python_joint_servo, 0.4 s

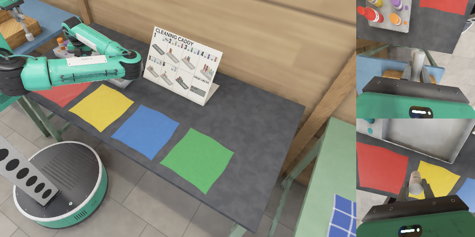R joints 76 38 -83 123 -101 95 -123, 446 -113 183, -1 0 -100, 46 -89 0, 35. L joints 80 75 -73 120 91 -98 -46, 467 389 269, 0 0 -100, -100 2 0, 21. Torso joints 686. Base. Camera -158 -1048 1008, 52 32 -79, 52 -85 0
right.servo_j([1.318, 0.659, -1.450, 2.153, -1.755, 1.654, -2.148])
right.gripper.move(0.035)
left.servo_j([1.398, 1.312, -1.278, 2.100, 1.595, -1.703, -0.803])
left.gripper.move(0.021)
torso.move(0.686)
base.move(0.000, 0.000, 0.000)

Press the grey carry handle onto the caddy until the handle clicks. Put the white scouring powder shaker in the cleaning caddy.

right.servo_j([1.327, 0.498, -1.466, 2.057, -1.762, 1.664, -2.157])
right.gripper.move(0.001)
left.servo_j([1.398, 1.311, -1.278, 2.101, 1.595, -1.704, -0.802])
left.gripper.move(0.000)
